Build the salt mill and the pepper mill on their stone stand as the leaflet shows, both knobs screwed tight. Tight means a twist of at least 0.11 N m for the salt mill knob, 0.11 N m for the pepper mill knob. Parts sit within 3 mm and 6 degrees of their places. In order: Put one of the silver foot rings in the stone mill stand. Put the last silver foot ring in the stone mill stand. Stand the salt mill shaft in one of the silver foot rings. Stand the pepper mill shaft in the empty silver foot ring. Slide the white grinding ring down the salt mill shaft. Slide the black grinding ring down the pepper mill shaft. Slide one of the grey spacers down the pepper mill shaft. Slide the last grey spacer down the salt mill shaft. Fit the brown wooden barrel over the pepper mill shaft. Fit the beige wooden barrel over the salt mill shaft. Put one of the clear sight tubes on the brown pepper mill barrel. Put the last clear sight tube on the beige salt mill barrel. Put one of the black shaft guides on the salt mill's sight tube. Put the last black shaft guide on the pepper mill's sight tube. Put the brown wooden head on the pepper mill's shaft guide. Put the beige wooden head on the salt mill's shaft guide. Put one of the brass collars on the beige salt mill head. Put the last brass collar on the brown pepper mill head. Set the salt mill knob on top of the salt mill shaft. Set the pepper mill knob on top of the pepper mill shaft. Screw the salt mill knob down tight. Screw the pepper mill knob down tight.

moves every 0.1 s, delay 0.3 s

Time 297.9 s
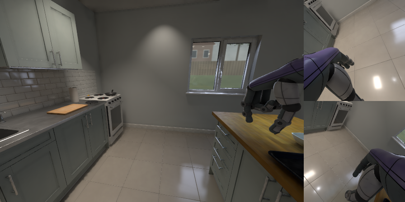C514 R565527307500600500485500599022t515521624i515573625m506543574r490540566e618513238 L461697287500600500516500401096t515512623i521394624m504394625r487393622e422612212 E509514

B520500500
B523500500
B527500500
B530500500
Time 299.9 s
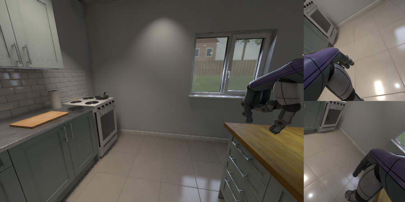C514 R565527307500600500485500599022t515521624i515573625m506543574r490540566e618513241 L461697286500600500516500401096t515512623i521394624m504394625r487393622e422612215 E509514

B571500500
B572500500
B573500500
B575500500
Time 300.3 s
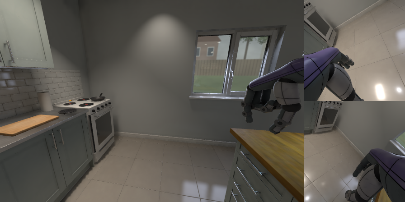C514 R565527307500600500485500599022t515521624i515573625m506543574r490540566e618513238 L461697286500600500516500401096t515512623i521394624m504394625r487393622e422612211 E509514

B577500500
B576500500
B577500500
B577500500
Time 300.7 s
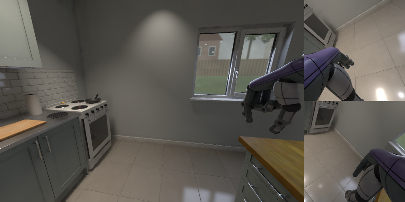C514 R565527307500600500485500599022t515521624i515573625m506543574r490540566e618513242 L461697286500600500516500401096t515512623i521394624m504394625r487393622e422612215 E509514

B578500499
B576500499
B577500500
B576500500
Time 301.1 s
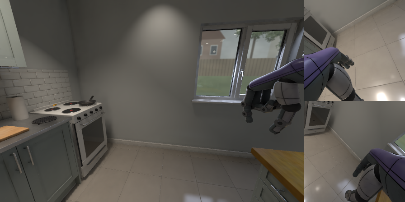C514 R565527307500600500485500599022t515521624i515573625m506543574r490540566e618513241 L461697286500600500516500401096t515512623i521394624m504394625r487393622e422612215 E509514

B577500500
B575500500
B575500500
B573500500
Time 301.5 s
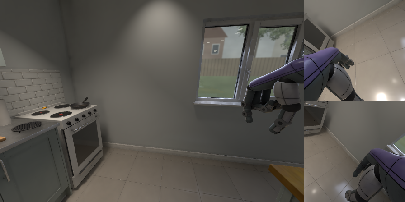C514 R565527307500600500485500599022t515521624i515573625m506543574r490540566e618513241 L461697286500600500516500401096t515512623i521394624m504394625r487393622e422612215 E509514

B574500500
B573500500
B571500500
B568500500
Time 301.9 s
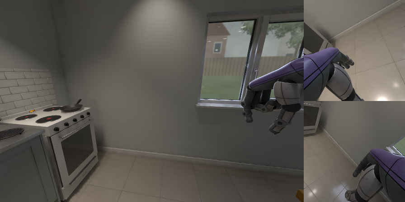C514 R565527307500600500485500599022t515521624i515573625m506543574r490540566e618513242 L461697287500600500516500401096t515512623i521394624m504394625r487393622e422612216 E509514

B566499499
B566499499
B563500500
B563501500
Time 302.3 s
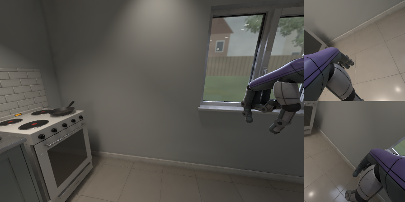C514 R565527307500600500485500599022t515521624i515573625m506543574r490540566e619513241 L461697286500600500516500401096t515512623i521394624m504394625r487393622e422612215 E509514

B560500500
B557500500
B555500500
B553500500
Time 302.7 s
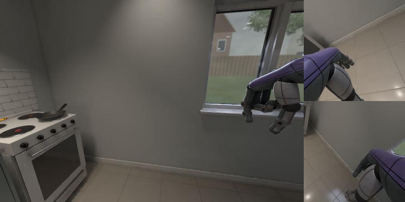C514 R565527307500600500485500599022t515521624i515573625m506543574r490540566e618513240 L461697286500600500516500401096t515512623i521394624m504394625r487393622e422612214 E509514

B549500500
B547500500
B544500500
B541500500
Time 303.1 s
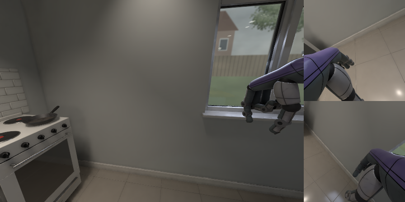C514 R565528307500600500485501599022t515521624i515573625m506543574r490540566e618513240 L461697286500600500516500401096t515512623i521394624m504394625r487393622e422612213 E509514

B538500500
B536500500
B533500500
B528500500
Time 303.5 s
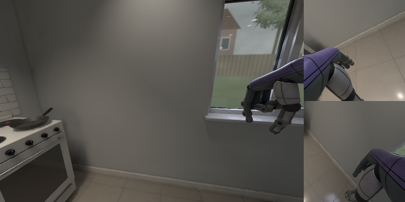C514 R565528307500600500485501599022t515521624i515573625m506543574r490540566e618513239 L461697286500600500516500401096t515512623i521394624m504394625r487393622e422612213 E509514

B525500500
B522500500
B519500500
B516500500
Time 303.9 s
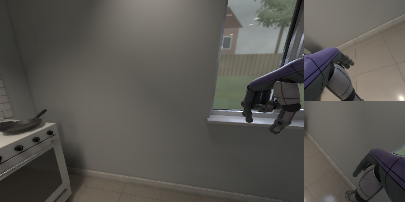C514 R565528307500600499485501599022t515521624i515573625m506543574r490540566e618513238 L461697286500600500516500401096t515512623i521394624m504394625r487393622e422612212 E509514

B512500500
B509500500
B505500500
B502500499
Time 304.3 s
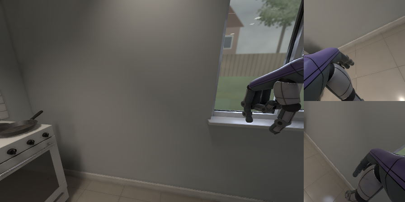C514 R565528307500600500485501599022t515521624i515573625m506543574r490540566e618513238 L461697286500600500516500401096t515512623i521394624m504394625r487393622e422612211 E509514

B504500495
B510500489
B518500482
B525501475
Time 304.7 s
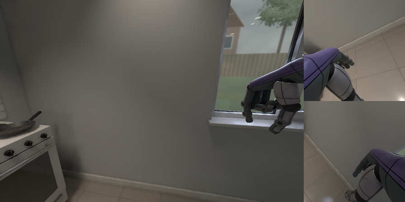C514 R565527307500600500485500599022t515521624i515573625m506543574r490540566e618513238 L461697286500600500516500401096t515512623i521394624m504394625r487393622e422612212 E509514

B531501469
B536501462
B542500456
B547500451
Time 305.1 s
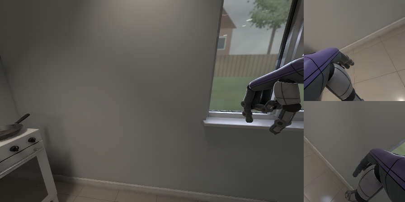C514 R565527307500600500485500599022t515521624i515573625m506543574r490540566e618513238 L461697286500600500516500401096t515512623i521394624m504394625r487393622e422612214 E509514

B553500446
B557500441
B561499436
B564499434
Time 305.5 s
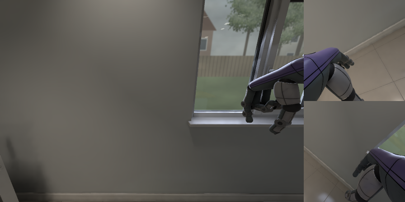C514 R565527307500600500485500599022t515521624i515573625m506543574r490540566e618513238 L461697287500600500516500401096t515512623i521394624m504394625r487393622e422612212 E509514

B568499429
B569499428
B572498424
B572498425
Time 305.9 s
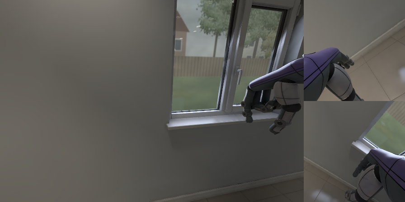C514 R565527307500600500485500599022t515521624i515573625m506543574r490540566e618513238 L461697287500600500516500401096t515512623i521394624m504394625r487393622e422612212 E509514

B572498425
B572498425
B573499424
B571499426
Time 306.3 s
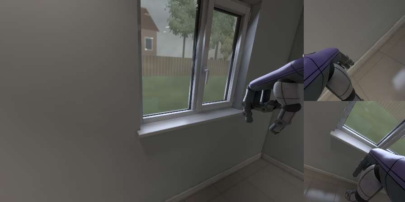C514 R565527307500600500485500599022t515521624i515573625m506543574r490540566e618513237 L461697286500600500516500401096t515512623i521394624m504394625r487393622e422612211 E509514

B570499427
B568499430
B565499432
B561499437
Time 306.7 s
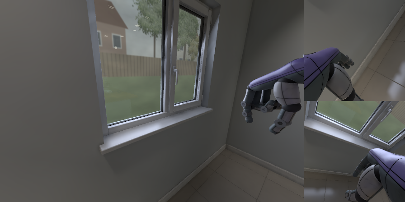C514 R565527307500600500485500599022t515521624i515573625m506543574r490540566e619513238 L461697286500600500516500401096t515512623i521394624m504394625r487393622e423612217 E509514

B556499442
B551500446
B545500453
B540501458
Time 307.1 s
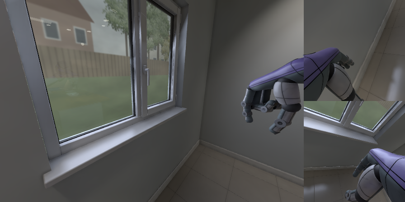C514 R565528307500600500485500599022t515521624i515573625m506543574r490540566e619513238 L461697286500600500516500401096t515512623i521394624m504394625r487393622e423612216 E509514

B534501464
B528501471
B523500477
B516500483
